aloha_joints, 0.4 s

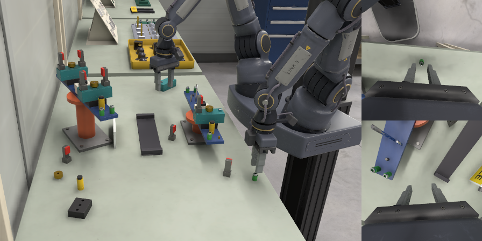R joints -24 26 -40 116 -5 40 62, 393 -279 972, 0 0 -100, 94 33 0, 52. L joints 12 25 5 136 -56 27 30, 303 236 904, 0 0 -100, 26 97 0, 29. Torso joints 577. Base. Camera 938 1017 1536, -39 -80 -45, -91 41 4
[0.212, 0.437, 0.087, 2.378, -0.977, 0.468, 0.518, 0.27, -0.423, 0.449, -0.700, 2.018, -0.090, 0.698, 1.089, 0.47, 0.577, 0.000, 0.000, 0.000]

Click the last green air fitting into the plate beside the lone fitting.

[0.163, 0.518, 0.004, 2.381, -1.108, 0.390, 0.645, 0.27, -0.423, 0.449, -0.700, 2.018, -0.091, 0.697, 1.089, 0.47, 0.577, 0.000, 0.000, 0.000]
